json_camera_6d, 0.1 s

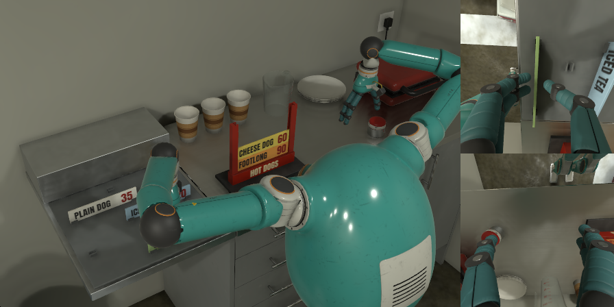R 435 -137 1877, 0 80 60, -85 32 -43, 126, tips 0 -75 146, 12 74 147, -12 74 147. L -172 195 1594, -1 81 59, -53 -51 68, 20, tips 0 19 146, 12 -18 147, -12 -18 146. Base. Camera 1199, 0 -80 -60
{"right": {"position": [0.435, -0.137, 1.877], "rotation": [0.535, 0.508, -0.675, -0.845, 0.317, -0.430], "gripper": 0.126, "thumb": [0.000, -0.075, 0.146], "index": [0.012, 0.074, 0.147], "middle": [-0.012, 0.074, 0.147]}, "left": {"position": [-0.172, 0.195, 1.594], "rotation": [-0.851, 0.305, -0.428, -0.525, -0.509, 0.682], "gripper": 0.020, "thumb": [0.000, 0.019, 0.146], "index": [0.012, -0.018, 0.147], "middle": [-0.012, -0.018, 0.146]}, "base": [0.000, 0.000, 0.000]}

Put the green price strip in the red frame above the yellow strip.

{"right": {"position": [0.435, -0.137, 1.877], "rotation": [0.535, 0.508, -0.675, -0.845, 0.317, -0.430], "gripper": 0.126, "thumb": [0.000, -0.075, 0.146], "index": [0.012, 0.074, 0.147], "middle": [-0.012, 0.074, 0.147]}, "left": {"position": [-0.169, 0.196, 1.597], "rotation": [-0.851, 0.305, -0.428, -0.525, -0.509, 0.682], "gripper": 0.020, "thumb": [0.000, 0.019, 0.146], "index": [0.012, -0.018, 0.147], "middle": [-0.012, -0.017, 0.146]}, "base": [0.000, 0.000, 0.000]}
